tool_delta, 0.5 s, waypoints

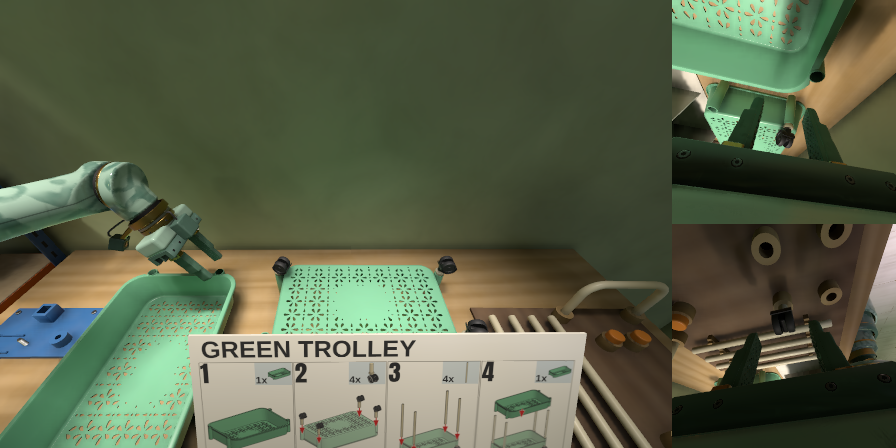R 554 407 98, -40 92 1, -1 0 -100, 55. L -261 388 362, 47 88 0, 0 1 100, 45. Base. Head 0 38. Camera 1321, 0 61 79, 100 0 0

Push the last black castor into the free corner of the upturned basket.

R501500530500500500500 L500500500 B500500500
